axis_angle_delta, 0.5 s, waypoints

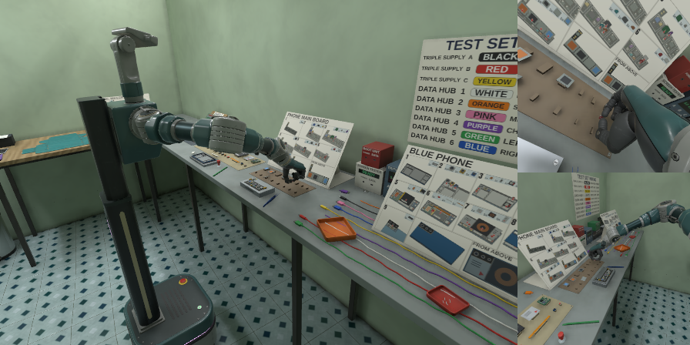R 558 -340 33, 5 3 -100, 100 1 5, 0, tips 18 36 106, 19 55 108, 7 44 70, -10 41 63, -22 40 57. Base. Camera -192 -1189 565, 51 76 -39, 82 -58 -5

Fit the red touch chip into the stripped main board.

position: -10.9 5.3 -0.1; rotation: -0.20 0.12 0.97 2.1; thumb: 0.0 0.1 0.0; index: 0.0 -0.1 -0.1; middle: 0.0 0.0 -0.1; ring: 0.0 0.0 0.0; little: 0.0 0.0 0.0
base: 0.0 0.0 0.0
